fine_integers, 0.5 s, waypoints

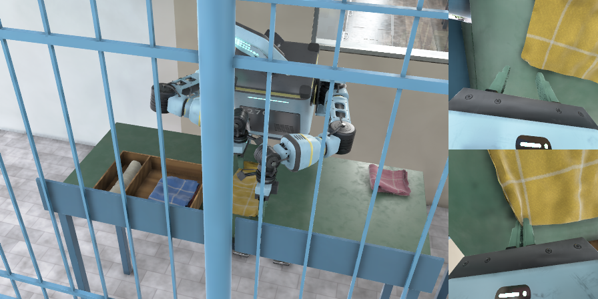R 393 -54 29, 0 8 -100, 100 0 0, 3. L 640 85 43, 10 0 -100, -100 0 -10, 54. Base. Camera 1873 289 1170, -79 -22 -58, -27 96 0
39342,-5376,2887,-21795,-21829,-945,263,63950,8512,4336,-21737,21702,-1087,5420,0,0,0

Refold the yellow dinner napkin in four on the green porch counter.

39340,-5372,2888,-21795,-21822,-939,0,63903,7146,3381,-22226,22183,-66,4064,-2,-20,-1
